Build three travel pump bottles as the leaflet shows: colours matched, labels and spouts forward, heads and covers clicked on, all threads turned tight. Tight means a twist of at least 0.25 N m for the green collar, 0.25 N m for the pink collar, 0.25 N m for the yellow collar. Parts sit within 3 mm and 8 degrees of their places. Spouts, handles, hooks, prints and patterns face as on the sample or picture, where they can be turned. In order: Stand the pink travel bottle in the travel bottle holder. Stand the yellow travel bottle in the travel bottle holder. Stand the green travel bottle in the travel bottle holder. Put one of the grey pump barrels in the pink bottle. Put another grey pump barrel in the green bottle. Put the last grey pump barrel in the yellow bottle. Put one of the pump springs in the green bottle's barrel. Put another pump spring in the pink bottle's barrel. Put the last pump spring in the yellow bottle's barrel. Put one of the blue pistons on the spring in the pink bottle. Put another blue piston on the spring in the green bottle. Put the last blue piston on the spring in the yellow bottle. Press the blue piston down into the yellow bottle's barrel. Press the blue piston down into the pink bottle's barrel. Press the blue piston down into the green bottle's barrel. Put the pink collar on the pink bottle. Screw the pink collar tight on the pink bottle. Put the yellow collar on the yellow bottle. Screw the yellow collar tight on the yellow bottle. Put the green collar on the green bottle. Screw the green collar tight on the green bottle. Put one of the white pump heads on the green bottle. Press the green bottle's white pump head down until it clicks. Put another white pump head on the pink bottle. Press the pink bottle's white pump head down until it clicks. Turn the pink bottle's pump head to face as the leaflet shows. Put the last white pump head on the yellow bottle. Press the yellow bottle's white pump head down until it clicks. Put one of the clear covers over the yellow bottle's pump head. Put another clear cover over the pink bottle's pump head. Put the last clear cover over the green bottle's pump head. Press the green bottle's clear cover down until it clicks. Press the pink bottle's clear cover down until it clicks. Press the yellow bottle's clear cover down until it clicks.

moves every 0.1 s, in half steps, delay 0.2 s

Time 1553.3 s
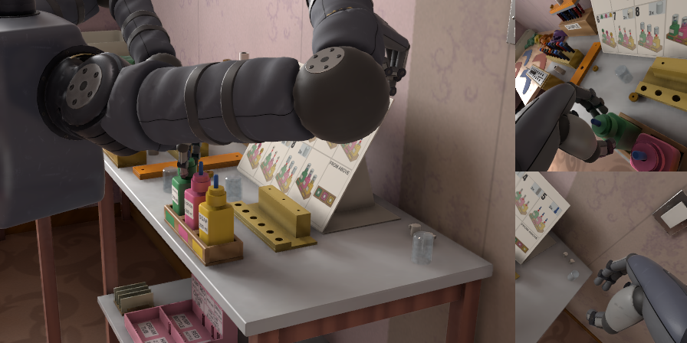C520 R540566523500600500578500562037t515521625i524573625m506573625r490540566l479539560e520543430 L467616584500600500488500401038t515480625i524427625m506427625r490460566l478461560e427537622

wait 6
L500500500500500502500
hold
hold
hold
L500500500
hold
hold
hold
hold
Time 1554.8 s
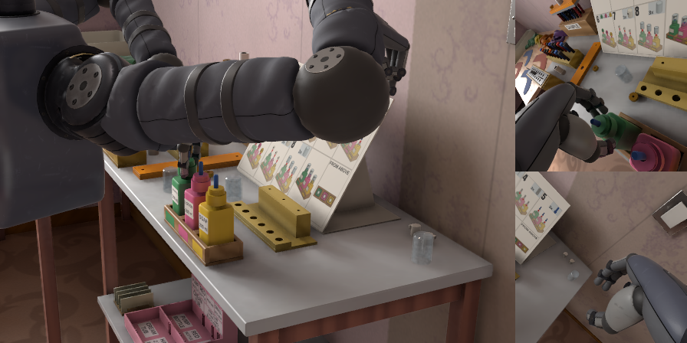C520 R540566523500600500578500562037t515521625i524573625m506573625r490540566l479539560e520543430 L467616584499600500488500401038t515480625i524427625m506427625r490460566l478461560e428537622

hold
hold
L500498500501500498500
hold
L498500500
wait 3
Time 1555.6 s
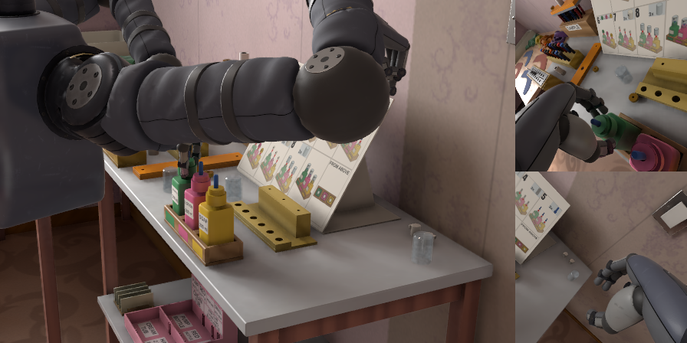C520 R540566523500600500578500562037t515521625i524573625m506573625r490540566l479539560e520543430 L467616584500600501488501401038t515480625i524427625m506427625r490460566l478461560e428537622

hold
hold
L500500500498500500500
hold
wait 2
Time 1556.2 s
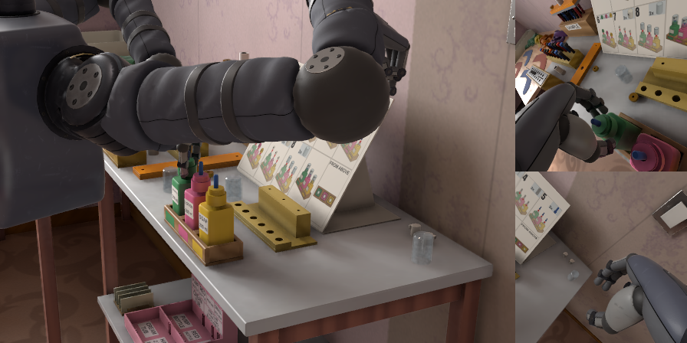C520 R540566523500600500578500562037t515521625i524573625m506573625r490540566l479539560e520543430 L467616584500600500489500401038t515480625i524427625m506427625r490460566l478461560e427537622

hold
hold
L502500500
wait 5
L498500499
hold
L498498500
